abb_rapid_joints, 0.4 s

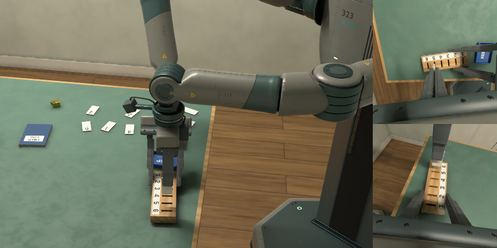R joints -65 144 26 111 15 -10 93, 655 -200 825, 43 43 -79, 71 -71 0, 60. L joints 89 -11 -90 45 89 -89 10, 706 -136 900, 0 0 -100, -71 -70 0, 3. Torso joints 658. Camera 1380 563 1706, -60 -57 -56, -70 71 3
T_ROB_R: MoveAbsJ [-65.3,144.5,25.8,110.8,15.4,-9.9,92.8], vmax, fine, tool0;
T_ROB_R: g_MoveTo 59.5;
T_ROB_L: MoveAbsJ [88.9,-11.1,-89.8,44.5,88.8,-89.4,10.4], vmax, fine, tool0;
T_ROB_L: g_MoveTo 2.7;
Set_torso [658.3];

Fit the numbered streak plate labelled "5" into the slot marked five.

T_ROB_R: MoveAbsJ [-66.1,144.5,25.8,110.4,9.5,-9.8,98.4], vmax, fine, tool0;
T_ROB_R: g_MoveTo 49.5;
T_ROB_L: MoveAbsJ [86.7,-11.2,-90.6,44.1,87.4,-87.6,10.2], vmax, fine, tool0;
T_ROB_L: g_MoveTo 0.0;
